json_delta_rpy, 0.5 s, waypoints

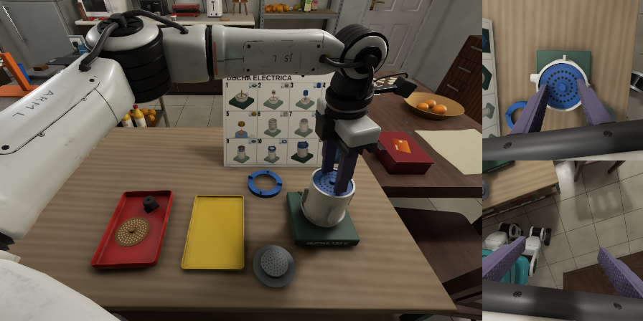R 301 -322 403, 0 0 -100, 0 -100 0, 128. L 542 14 164, 9 -13 -99, -81 -59 0, 51. Base. Head 27 41. Camera 145 38 509, 67 34 -66, 45 -89 0

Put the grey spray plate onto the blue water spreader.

{"right": {"position": {"x": -0.8, "y": -0.2, "z": 0.2}}, "left": {"position": {"x": -76.5, "y": 28.9, "z": 12.5}, "rotation": {"roll": 3.2, "pitch": 1.0, "yaw": -11.1}}, "base": {"forward": -0.1, "left": 0.0, "turn_left": 0.0}}
